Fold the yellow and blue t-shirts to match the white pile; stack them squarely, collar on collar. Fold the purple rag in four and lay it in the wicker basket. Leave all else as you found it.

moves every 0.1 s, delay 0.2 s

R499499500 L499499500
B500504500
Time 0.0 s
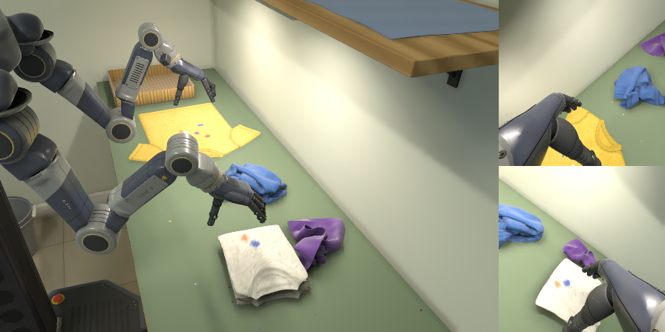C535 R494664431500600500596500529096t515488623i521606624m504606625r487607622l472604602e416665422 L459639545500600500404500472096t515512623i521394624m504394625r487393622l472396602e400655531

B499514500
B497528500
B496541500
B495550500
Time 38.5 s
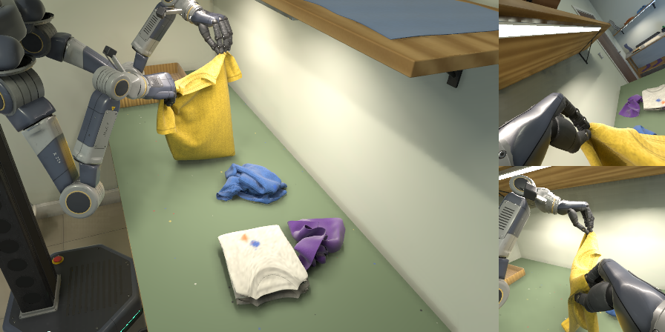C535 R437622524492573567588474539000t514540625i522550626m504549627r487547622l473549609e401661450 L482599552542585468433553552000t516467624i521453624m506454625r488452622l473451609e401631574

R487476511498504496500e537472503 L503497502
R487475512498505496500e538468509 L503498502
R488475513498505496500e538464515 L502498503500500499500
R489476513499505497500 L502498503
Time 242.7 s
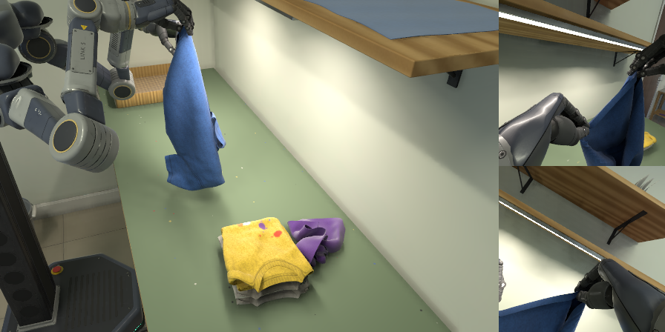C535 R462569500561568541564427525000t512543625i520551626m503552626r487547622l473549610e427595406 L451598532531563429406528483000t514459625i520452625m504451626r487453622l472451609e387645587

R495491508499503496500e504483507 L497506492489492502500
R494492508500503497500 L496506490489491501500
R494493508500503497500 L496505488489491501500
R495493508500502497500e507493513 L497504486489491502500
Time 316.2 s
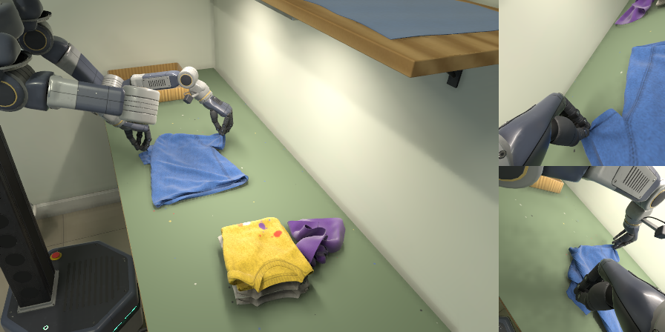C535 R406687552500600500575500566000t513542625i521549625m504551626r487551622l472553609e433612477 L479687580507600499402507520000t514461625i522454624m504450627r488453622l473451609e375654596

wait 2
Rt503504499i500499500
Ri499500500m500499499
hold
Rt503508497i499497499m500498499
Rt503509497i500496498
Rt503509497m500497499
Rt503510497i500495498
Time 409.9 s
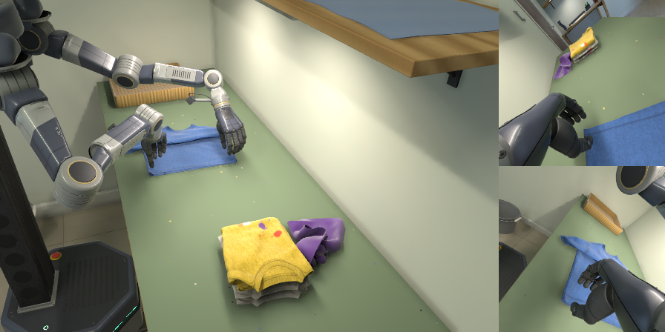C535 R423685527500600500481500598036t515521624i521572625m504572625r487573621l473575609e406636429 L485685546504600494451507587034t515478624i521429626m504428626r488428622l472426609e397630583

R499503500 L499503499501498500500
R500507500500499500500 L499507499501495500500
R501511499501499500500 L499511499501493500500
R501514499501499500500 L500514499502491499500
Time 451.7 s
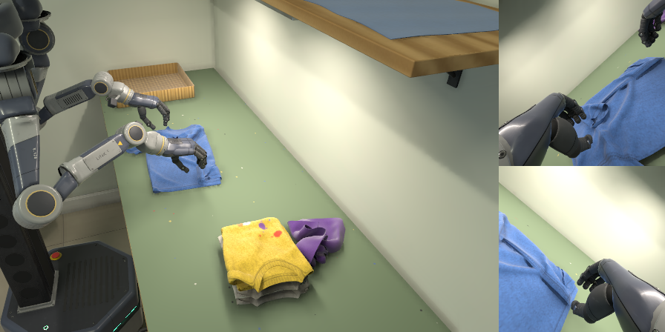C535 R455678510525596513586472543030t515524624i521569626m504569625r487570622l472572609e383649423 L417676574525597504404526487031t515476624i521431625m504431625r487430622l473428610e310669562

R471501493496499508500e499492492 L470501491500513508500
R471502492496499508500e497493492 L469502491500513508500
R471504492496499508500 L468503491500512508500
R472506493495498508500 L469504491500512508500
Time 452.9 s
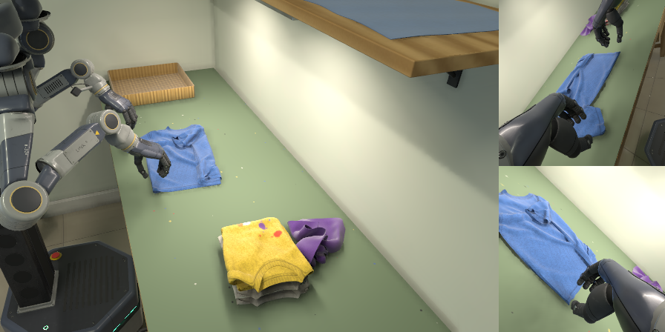C535 R429681503500600500587500549030t515524624i521569626m504569625r487570622l472572609e379643417 L389677566500600500403500523031t515476624i521431625m504431625r487430622l473428610e301664555

R498503501500501500500t500498500i500502500m500502500r500502500l500502500 L500505501500502499500t500503500i500497500m500497500r500497500l500497500
R498507501 L501512501500505499500
R497511501500502499500 L500519501500508499500
R497514501 L500522502500509499500
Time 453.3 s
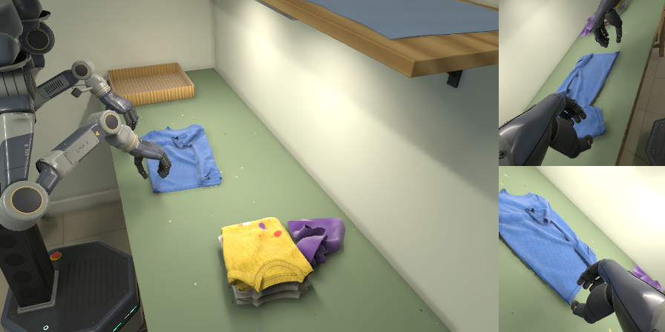C535 R428683503500600500588500548033t515523624i521571626m504571625r487571622l472573609e379644417 L389680567500600500403500526035t515478624i521428625m504429625r487428622l473426610e300663555

R498514501501502499500 L500521501500509499500
R499513500 L500518501500507499500
R498513500 L499515501499505500500
R498512500 L499513500
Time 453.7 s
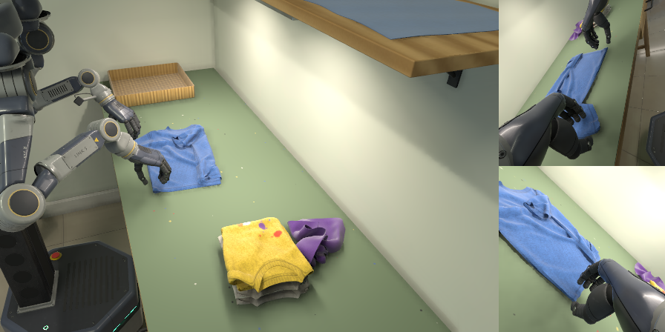C535 R428689503501600501589498546034t515522624i521571626m504571625r487572622l472573609e375646418 L390689567502600500408502538036t515479624i521428625m504428625r487427622l473426610e298662554

R499511500 L499511500500501500500
R499510500 L499510500500502500500
R499507500 L499507501
R499504500 L499503501
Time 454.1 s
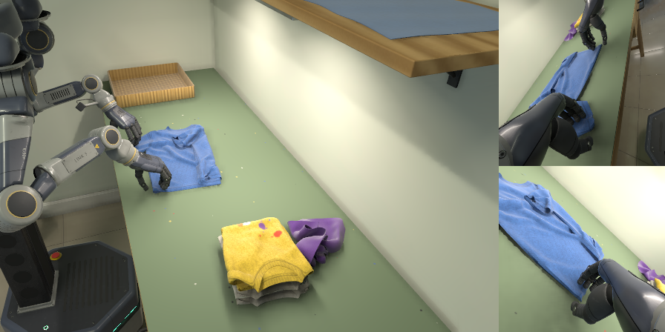C535 R428694503501600501589499546034t515522624i521571626m504571625r487572622l472573609e374646418 L390695567501600499409501542036t515479624i521428625m504428625r487427622l473426610e298662553

R499502501 L499501500
hold
hold
Rt500504500i500495500m500497500r500496500l500496500 Lt500496500i500504500m500504500r500504500l500503500
Rt500505500m500496500r500495500l500495500 Lt500495500i500505500r500505500
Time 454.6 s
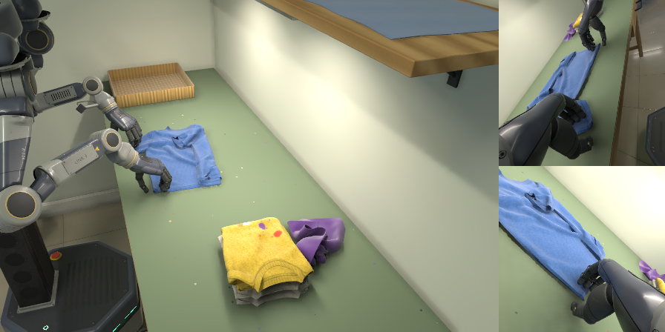C535 R428695503502600501589498546034t515522624i521571625m504571625r487572622l472573609e373647418 L390695567501600499409502542036t515479624i521428625m504428625r487427622l473426610e298662553

Rt500505500i500494500m500496500r500495500l500495500 Lm500505500r500505500l500504500
Rt500504500i500493499m500496500r500495500l500495500 Lt500497500i500505500m500505500r500505500l500505500
Rt500504500i500493499m500496500r500495500l500495500 Lt500497500i500505500m500505500r500505500l500505500
Rt500504500i500493499m500496500r500495500l501494500 Li500506500m500505500r500505500l500505500
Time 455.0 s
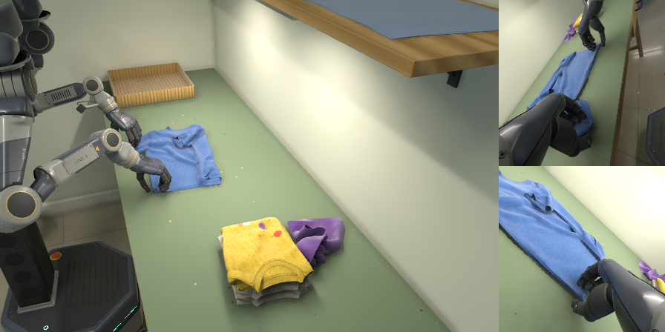C535 R428695503502600501589498546024t515528624i521567626m504567625r487566622l472568609e373647418 L390695567502600499409502542027t515474624i521431626m504433625r487433622l472430610e298662553

Rt500504500i500495500m500495500r500495500l501494500 Lt500497500i500507499m500505500r500505500l500506500
Rt500504500i500496500r500495500l500494500 Lt500497500i500507499m500505500r500505500l500506499
Rt500504500i500495500m500495500r500495500l500495500 Lt500497500i500507499m500505500r500505500l500506499
Rt500504500i500494500m500495500r500494500l500495500 Lt500497500i500505500m500505500r500505500l500506500
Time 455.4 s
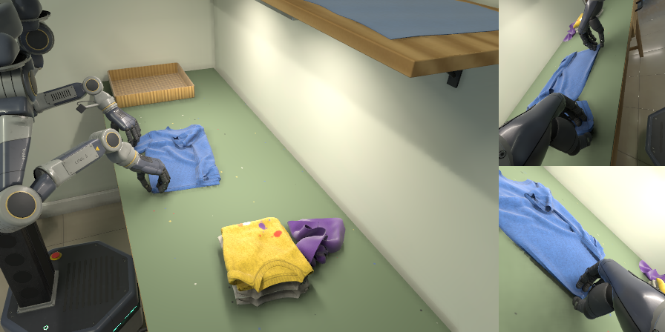C535 R428695503502600501589498546014t515533624i521561626m504562625r487559622l473560609e373647418 L390695567502600499409502542018t515471624i521437625m504439625r487439622l472437609e298662553

Rt500504500i500494500m500495500r500494500l500494500 Lt500496500i500505500m500505500r500505500
Rt500504500i500492499m500495500r500494500l500494500 Lt500496500i500505500m500505500r500505500l500505500
Rt500505500i500491499m500495500r500494500l500494500 Lt500496500i500506500m500505500r500506500l501506500
Rt500505500i500491499m500494500r500495500 Lt500496501i500507500m500506500r500506500l501506500
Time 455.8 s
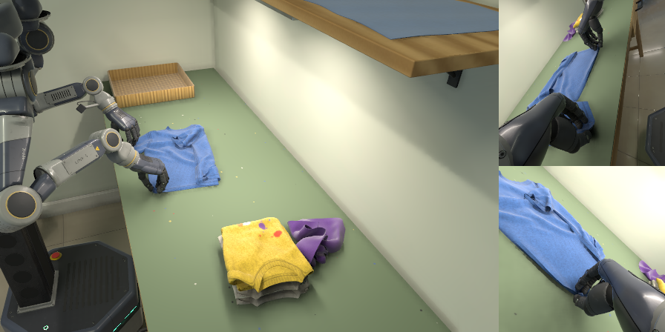C535 R428695503502600501589498546005t515537624i521557627m504557626r487552622l472553610e373647418 L390695567502600499409502542009t515467624i521441626m504444626r487445622l472444609e298662553

Rt500505500i499492498m500494500 Lt500496500i500508499m500506499r500506500l500505500
Rt499507499m500494499 Lt500495500i500508499m500506500
Rt500506499i499496499m500498499 Lt500493500i500503499
Rt501510497i499493498m500497498
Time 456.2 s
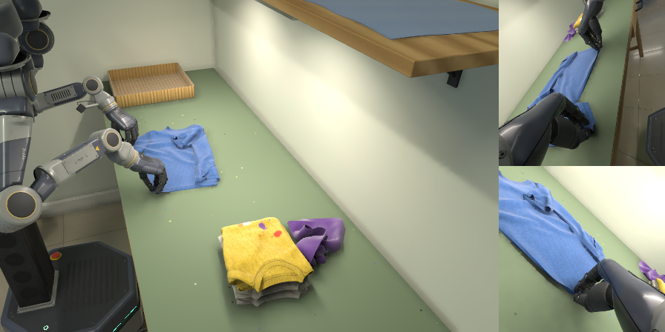C535 R428695504502600501589498546000t515538626i521552626m504553626r487547622l472549609e373647418 L390695567502600499409502542001t515464625i521446627m504450626r487452622l472450609e298662553

Rt501514495i499491497m500496498 Lt500494498i500505498m500503498
Rt501515495i499490497m500495498 Lt500489496i500508497m500505497
Lt501484494i499509496m501506497
Lt501482494i499508497
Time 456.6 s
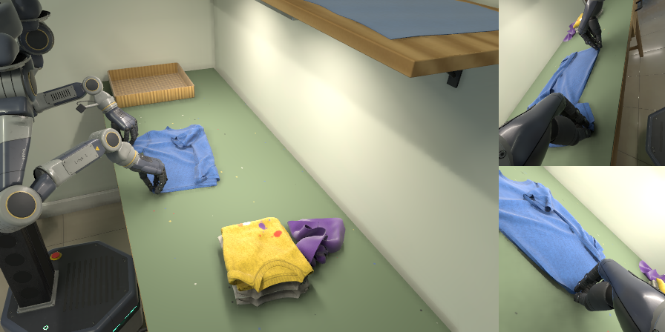C535 R428695504502600501589498546000t515539625i521552626m504552626r487547622l472549609e373647418 L390695567502600499409502542000t515465626i521451625m503451626r487453622l472451609e298662553

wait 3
R499500500t502517494i499488496m501496498 L499499500t502479493i498509496
R500498500499500501500t502518493 L500495500501499501500m500505497
R501495500498500502500 L501490501501498501500
R501492500498500502500m500496498 L502487501501497502500
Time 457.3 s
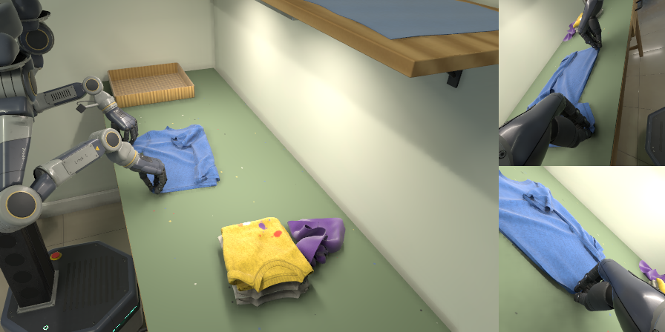C535 R428695503501600501589499546000t515539625i522552626m504551625r487547622l472549609e374647418 L390695567501600500409501542000t515465626i521452625m504452626r487453622l472451609e298662554

R500491501499500502500 L502486501501497502500
R500492501499500503500i498489496 L501487500501497502500
R500494501 L500489500
R500495501499500501500 L500492500500499501500
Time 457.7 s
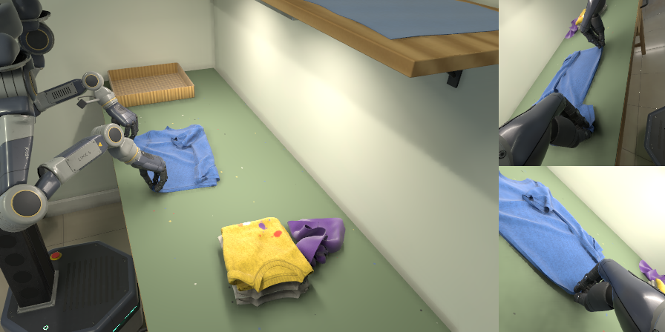C535 R428692503497600499589503546000t515539625i522551626m504550625r487547622l472549609e377647419 L391689567498600501407498538000t514465626i520452625m504453625r487453622l472451609e301665556

L500496501
L499499500500499500500
L499500500
hold
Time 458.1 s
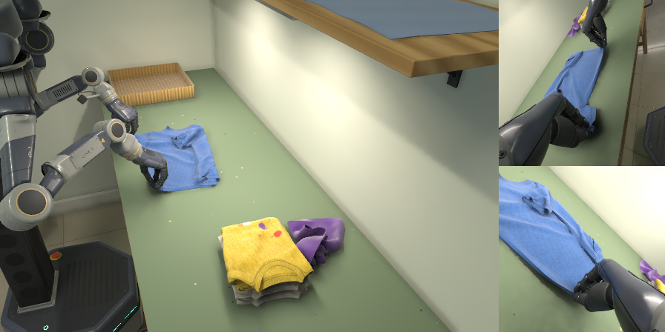C535 R429690504496600498589505546000t515539625i522551626m504550625r487547622l472549609e379647420 L391687567497600502407496536000t514465626i520452625m504453625r487453622l472451609e303666558

hold
R501498501499500501500 L502495501
R502496501499500502500 L505490502500499501500
R504495502499500503500 L508485504501497503500
